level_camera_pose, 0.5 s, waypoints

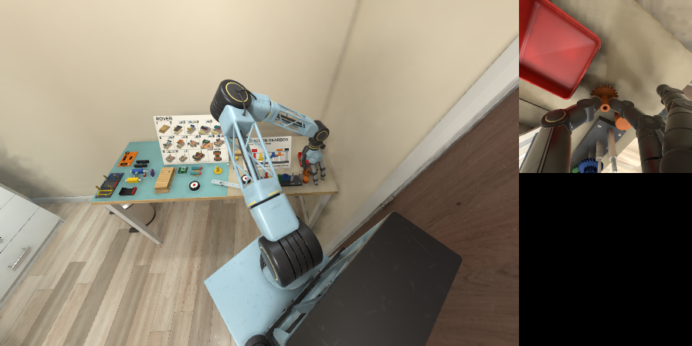R 294 795 691, 3 100 -4, 54 -5 -84, 9, tips 0 -18 175, 30 95 176, 0 14 177, -30 100 174. Base. Camera 1635, 0 77 64, 100 0 0
R573699423503600496554495416009t500500500i500500500m500500500r500500500 B500500500

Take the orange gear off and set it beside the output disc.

R573700423503600496554495416000t500512495i500501500m500482492
